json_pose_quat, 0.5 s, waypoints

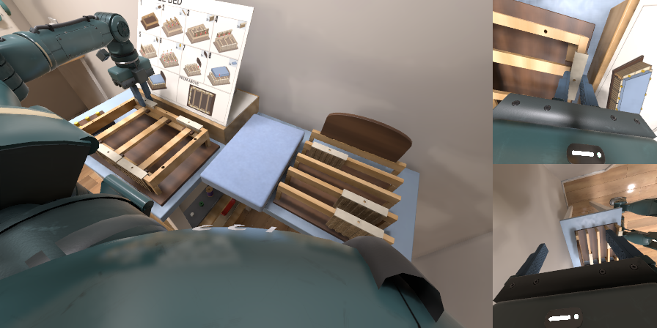R 548 -258 350, 0 0 -100, -100 0 0, 110. L 407 628 87, 0 0 -100, 100 -1 0, 20. Base. Head 31 52. Camera 94 39 465, 53 32 -78, 52 -85 0
{"right": {"position": [0.548, -0.258, 0.350], "rotation": [0.001, 0.708, -0.706, 0.002], "gripper": 0.110}, "left": {"position": [0.407, 0.628, 0.087], "rotation": [0.002, -0.712, -0.702, 0.001], "gripper": 0.020}, "base": [0.000, 0.000, 0.000], "head": [0.548, 0.900]}

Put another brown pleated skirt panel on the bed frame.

{"left": {"position": [0.407, 0.628, 0.082], "gripper": 0.000}}
